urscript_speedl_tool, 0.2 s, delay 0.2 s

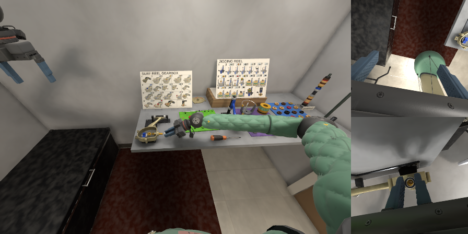R -55 576 499, -86 50 -5, 5 0 -100, 19. L -535 194 439, 0 100 0, 100 0 7, 110. Base. Head -4 41. Camera 1427, 0 66 75, 100 0 0

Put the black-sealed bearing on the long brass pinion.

speedl(in_tool([-0.008, -0.001, 0.025, 0.00, 0.00, 0.00]), a=5) # right
rq_move(255) # right
speedl(in_tool([0.000, 0.000, 0.000, 0.00, 0.00, 0.00]), a=5) # left
rq_move(0) # left
set_base([0.000, 0.000, 0.00])
set_head([0.00, 0.00])
